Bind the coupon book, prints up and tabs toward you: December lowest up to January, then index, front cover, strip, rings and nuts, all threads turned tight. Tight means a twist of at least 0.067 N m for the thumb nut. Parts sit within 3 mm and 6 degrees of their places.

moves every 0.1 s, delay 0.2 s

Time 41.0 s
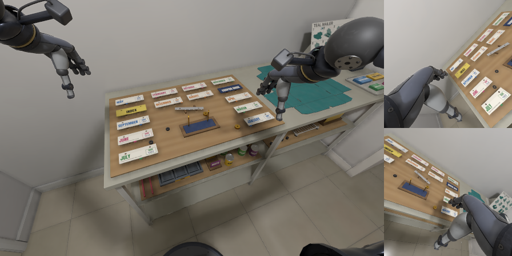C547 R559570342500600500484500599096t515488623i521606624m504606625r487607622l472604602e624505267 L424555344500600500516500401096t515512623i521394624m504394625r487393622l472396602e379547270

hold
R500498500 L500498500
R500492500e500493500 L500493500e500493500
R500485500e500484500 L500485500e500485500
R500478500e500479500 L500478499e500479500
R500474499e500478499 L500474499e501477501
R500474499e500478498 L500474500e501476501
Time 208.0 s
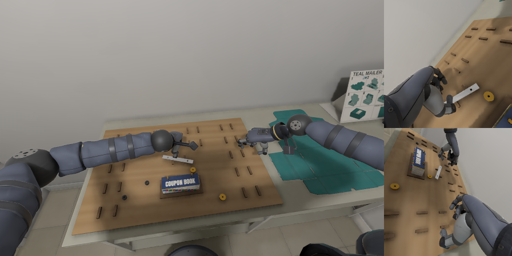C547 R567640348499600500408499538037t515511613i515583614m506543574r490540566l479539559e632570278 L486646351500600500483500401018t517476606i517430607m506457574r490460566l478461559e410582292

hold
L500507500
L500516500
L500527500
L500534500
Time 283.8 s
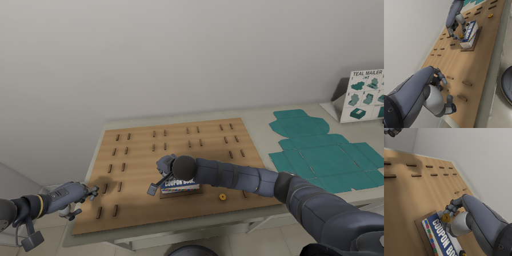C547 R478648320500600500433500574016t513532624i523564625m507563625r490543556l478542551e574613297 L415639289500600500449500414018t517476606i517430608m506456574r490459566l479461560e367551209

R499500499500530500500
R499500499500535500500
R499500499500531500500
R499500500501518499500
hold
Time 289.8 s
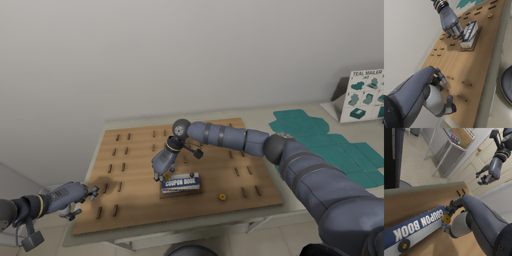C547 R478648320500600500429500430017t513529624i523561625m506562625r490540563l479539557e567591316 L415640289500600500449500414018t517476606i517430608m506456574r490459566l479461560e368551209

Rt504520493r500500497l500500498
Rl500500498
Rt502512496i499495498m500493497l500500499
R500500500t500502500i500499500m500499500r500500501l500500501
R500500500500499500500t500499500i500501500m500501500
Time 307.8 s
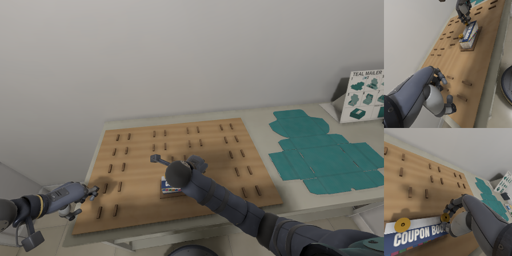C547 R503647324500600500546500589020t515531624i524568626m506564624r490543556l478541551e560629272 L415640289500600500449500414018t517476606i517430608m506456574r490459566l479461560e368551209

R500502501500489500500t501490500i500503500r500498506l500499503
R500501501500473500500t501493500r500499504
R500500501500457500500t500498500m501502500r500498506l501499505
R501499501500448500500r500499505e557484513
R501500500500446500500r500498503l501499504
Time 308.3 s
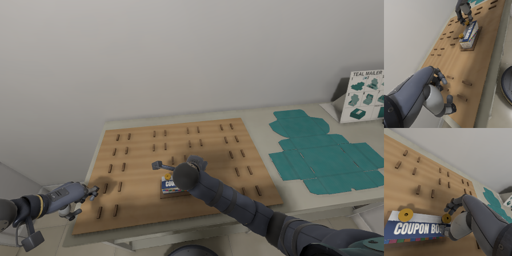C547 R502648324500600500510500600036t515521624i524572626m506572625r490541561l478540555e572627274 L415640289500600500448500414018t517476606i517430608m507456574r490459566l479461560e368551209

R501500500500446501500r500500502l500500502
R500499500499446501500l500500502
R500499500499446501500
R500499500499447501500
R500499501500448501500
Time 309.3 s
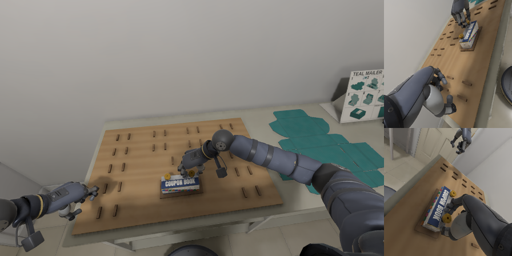C547 R503648324501600501404501474035t515522624i524572626m507572625r490540566l479539560e596599300 L415640289500600500449500414018t517476606i517430608m506456574r490459566l479461560e368551209

R499499500500446500500
R500500500500446500500
R500500500500447500500
R500499500500447499500
R499499500500446499500e457481518
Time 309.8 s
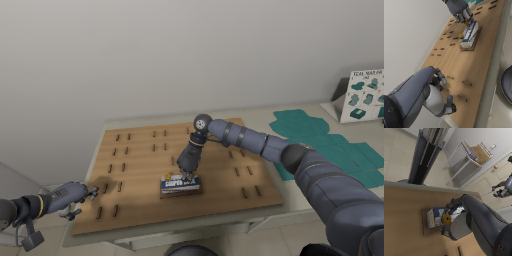C547 R503648324499600500468500405035t515522624i524572626m507572625r490540566l479539560e576594312 L415640289500600500449500414018t517476606i517430608m506456574r490459566l479461560e368551209

R499499500500446499500t500503500i500495499m500497500e461467521
R500500501500447500500t500504500i500493499m500495500e464460521
R501500501500449500500t500504500
R501500500500466500500t500504500i500496500m500495500
Rt500503500i500496500m500495500
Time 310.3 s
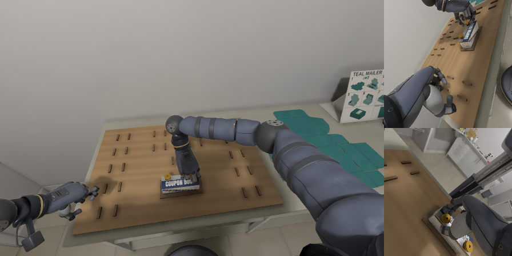C547 R503648324500600500560500420027t515525624i524566625m507568625r490540566l479539560e556580321 L415640289500600500449500414018t517476606i517430608m506456574r490459566l479461560e368551209

Rt500503500m500495500
Rt500504500i500496500m500495500
R500500500500500500500t500499500i499496500m500495500
R500500500500502500500t500501500i499500500m500499500
R500501500500520500500t501509498i499498499m499496498r500500499l500500499
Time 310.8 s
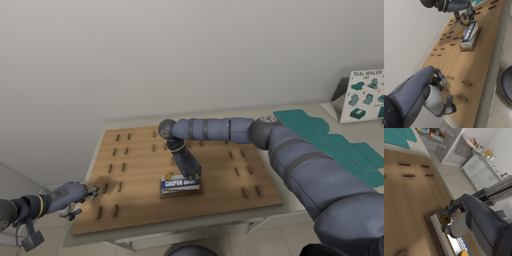C547 R502648324500600500569500428020t515527625i524562625m507563626r490540566l479539560e554580321 L415640289500600500449500414018t517476606i517430608m507456574r490459566l479461560e367551209

R500501500500540500500t502519495i499494498m499493497r500500497l500500497
R500501500500551500500t502525492i499490497m499490495l501500497
R501500499500553500500t502523492r500500497
R501500499500553500500i498488496m500489495r500500497l501501498
R501500500500553500500l500500498e546508487
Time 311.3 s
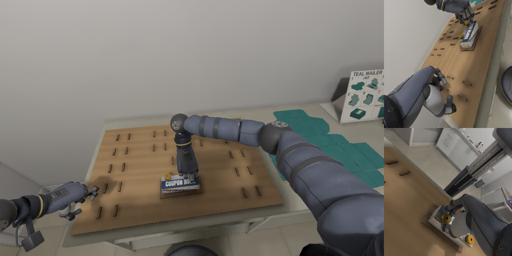C547 R502648324500600500509500400017t515530624i524562625m506561625r490540563l479539557e566585318 L415640289500600500449500414018t517476606i517430608m506456574r490459566l479461560e368551209

R500500500500553501500r500500497l500500498
R500500500500554501500r500500497l500500498
R501500499501554501500e546504479
R501500499501553500500t502522493r500501497l500501498
R500501499500552500500
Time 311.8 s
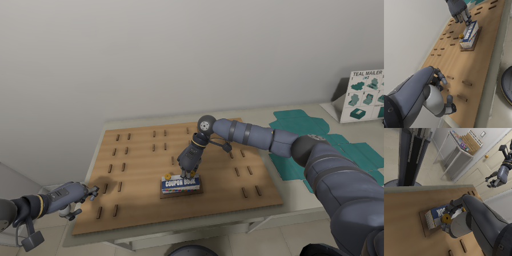C547 R502648324500600500422500437017t515530624i524562625m507561625r490540559l479540554e590589310 L415640289500600500449500414018t517476606i517430608m506456574r490459566l479461560e368551209

R499500499500551501500e527516473
R499500498500550501500m499490496r499501499l500501499e516536462
R500501499500551500500e504546458
R500501499501552499500
R500501500501553499500r500502499l500501499
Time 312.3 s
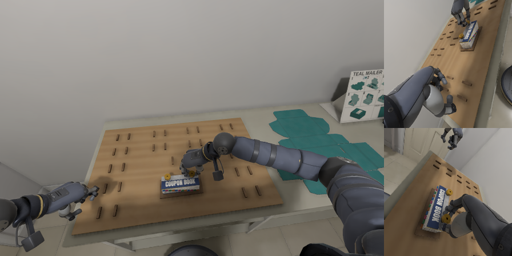C547 R502648324500600499403500525017t514529624i524561625m506561625r490542556l478541552e601601295 L415640289500600500449500414018t517476606i517430608m507456574r490459566l479461560e367551209

R500501500501554500500
R500501500501554500500
R500500500500554499500
R499500500500554499500
R499501500500554498500
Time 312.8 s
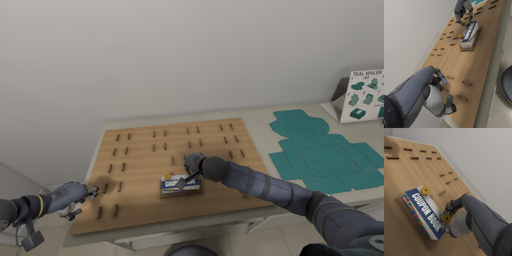C547 R502648324499600499466500594016t514530624i524562625m506561625r490543556l478542551e588619281 L415640289500600500449500414018t517476606i517430608m506456574r490459566l479461560e367551209

R499501499500554498500e442516492
R500500498500539499500
R500500499500517499500
hold
Rt503518495i498491497m500492497
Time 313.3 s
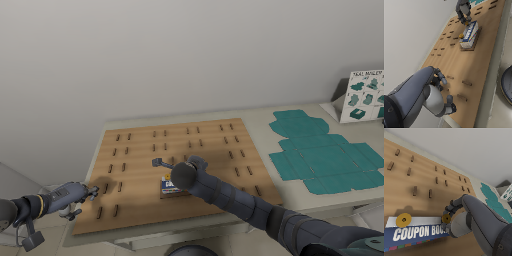C547 R503648324499600500538500592016t514530624i524562625m506561625r490543556l478542551e566627276 L415640289500600500449500414018t517476606i517430608m506456574r490459566l479461560e368551209

R500500500500500499500t502514496i499493498m500494498
Rt501506498i500497499m500497499
R500500500500499500500t499500500i501500500m499500500
Rt499499500i500501500m500502500
R500501500500499500500t500498500i500503500m500503500
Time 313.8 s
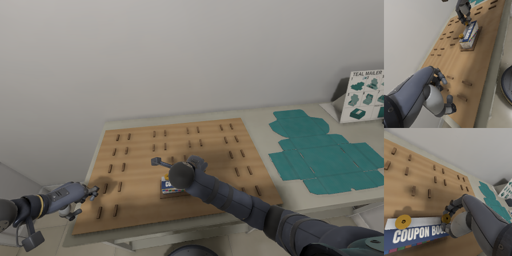C547 R503648324500600500538500592019t514528624i524562625m506562626r490543556l478542551e566627276 L415640289500600500449500414018t517476606i517430608m506456574r490459566l479461560e368551209

R500501500500498500500t500497500i499504500m500504500
R500500500t500493500i500508500m500509500r500499502l500499501
R500499500500496500500t501495500r500498506l501498505
R500498500500492500500r500498504l501497505
R500499500500479500500r500497504l500499504e524494508
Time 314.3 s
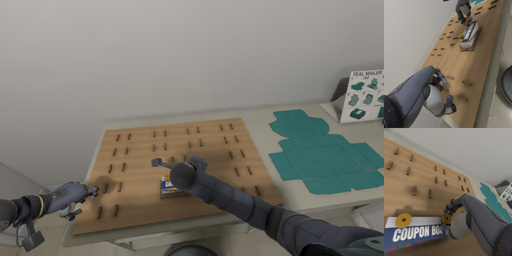C547 R502648324500600500534500594033t514522624i524570625m506570625r490542558l478541552e567627276 L415640289500600500449500414018t517476606i517430608m507456574r490459566l479461560e368551209

R500500500500462500500r500498504l500500503
R501500500500451500500l500500503
R501499500500448500500m501500500
R501499500500447501500r500500502e551467517
R500500499499447501500l501500501
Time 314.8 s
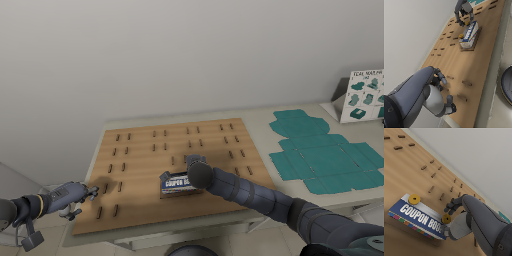C547 R502648324501600500469500595035t515521624i524572625m506572625r490539564l478540558e586619282 L415639289500600500448500414018t517476606i517430608m506456574r490459566l479461560e367551209

R500500500499447501500r500501501
R500500500500448501500r500501501
R501499501500449501500
R500499501499451501500
R500499501499452501500l500499500
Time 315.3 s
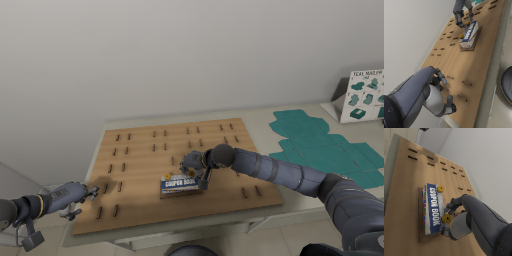C547 R503648324501600500404501529035t515521624i524572625m507572625r490540566l479540559e602601294 L415640289500600500449500414018t517476606i517430608m507456574r490459566l479461560e368551209

R500499500499451501500
R499499500499450501500
R499499500500449500500
R499500500500448500500
R500500500500447500500
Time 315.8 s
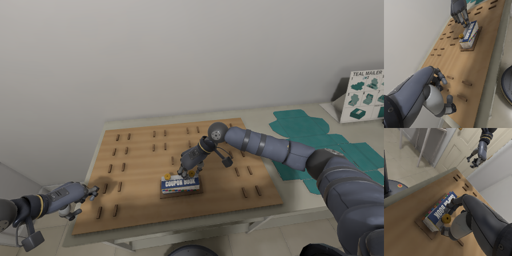C547 R503648324500600500417500444035t515521624i524572625m507572625r490540566l479539559e591594307 L415640289500600500449500414018t517476606i517430608m506456574r490459566l479461560e368551209

R500500500500447500500e456486523
R500500500500448500500
R500500501500448500500e457485517
R500500500500448499500
R500499500501448499500t500505500i499495500m500495500e463480512
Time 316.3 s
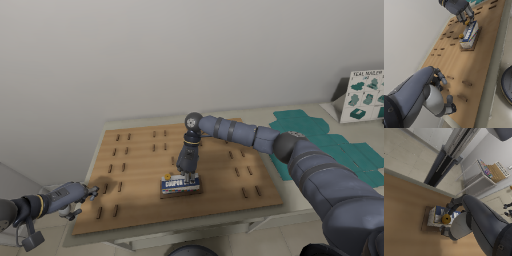C547 R502648324499600500499500400035t515521624i524572625m507572625r490540566l479539559e569588317 L415640289500600500449500414018t517476606i517430608m506456574r490459566l479461560e368551209

R500500500501448500500e466473512
R500500500500457500500t500505500i500495500m500494500
R500500500500477499500t500504500i500495500m500494500
Rt500504500i500495500m500494500
R501500500500500500500t500504500i500495500m500494500
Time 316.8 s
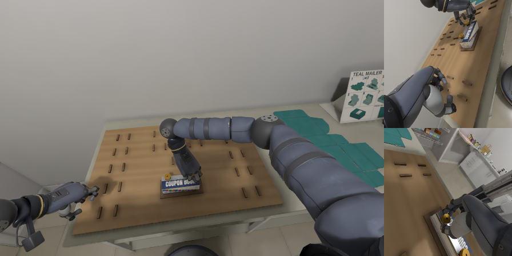C547 R503648324500600500569500428023t515527624i524566625m507565626r490540566l479539559e555579321 L415640289500600500449500414018t517476606i517430608m506456574r490459566l479461560e368551209

Rt500501500i500499500m500499500
R500501500t501509498i499496499m499496498r500500499
R500501500500510500500t502518494i499493497m499493496r500500497l500500498
R500501500500530500500t502523492i498489496m499489495l501500497
R501501500500547500500r500500497e527508497
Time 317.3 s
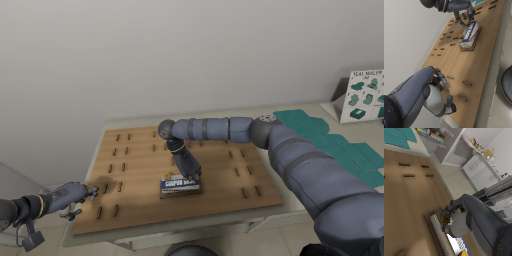C547 R503648324500600500566500424018t515529624i524563626m506562625r490540565l479539559e555579321 L415640289500600500449500414018t517476606i517430608m506456574r490459566l479461560e368551209

R501500500500553501500t502521493i498488496m500489495r500500497l501501497
R501500500500553501500r500500497
R501500500500553500500r500500497l500500498
R500500500500553500500r500500497l500500498
R500500500500554500500
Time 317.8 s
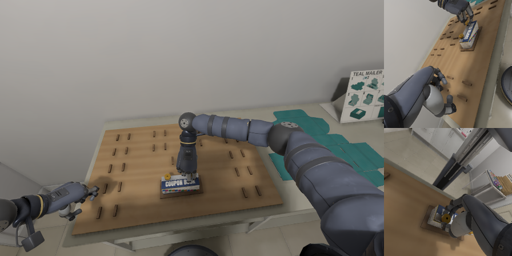C547 R502648324500600500480500402016t515530624i524562625m506562625r490540560l479540555e573585318 L415640289500600500448500414018t517476606i517430608m507456574r490459566l479461560e368551209

R501500500500554501500
R501500499501553501500m499489496r500501498l500501498
R501501499501552500500e539498481
R500500499500550500500e531503480
R499500499500549501500r499501499l500501499e522522471
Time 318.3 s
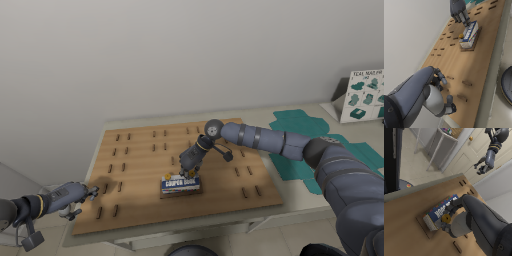C547 R502648324501600500408501462016t515530624i524562625m506561625r491541557l479540552e596587308 L415640289500600500449500414018t517476606i517430608m506456574r490459566l479461560e367551209

R499501499500549501500e512542460
R500501499500551500500e502545460
R500501499501553499500r500502499l500501500
R500501500501553499500
R500501500501554499500
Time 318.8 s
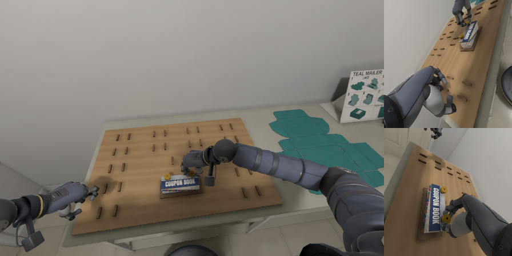C547 R502648324500600499413500550016t515530624i524562625m506561625r490542556l478542551e601604291 L414640289500600500449500414018t517476606i517430608m507456574r490459566l479461560e367551209

R500501500501554499500
R500500500500554499500
R500500500500554499500
R499501500500554499500e441524488
R499501499500549499500e447514496
